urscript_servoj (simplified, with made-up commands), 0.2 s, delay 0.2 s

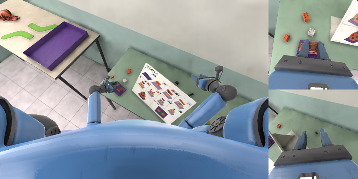R joints 45 -6 132 36 -89 142, 448 -399 298, 76 6 -65, 8 -100 0, 46. L joints 9 -8 95 44 -61 114, 500 148 89, 55 -52 -65, -69 -72 0, 30. Torso joints 728. Base. Camera 90 0 891, 41 0 -91, 0 -100 0
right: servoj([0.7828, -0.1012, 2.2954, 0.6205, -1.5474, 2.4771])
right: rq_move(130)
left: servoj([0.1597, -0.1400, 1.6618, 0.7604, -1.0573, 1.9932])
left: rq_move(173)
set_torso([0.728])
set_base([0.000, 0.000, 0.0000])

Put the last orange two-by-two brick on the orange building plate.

left: servoj([0.1609, -0.1385, 1.6461, 0.7667, -1.0481, 1.9813])
left: rq_move(255)
set_base([0.000, 0.000, -0.0001])
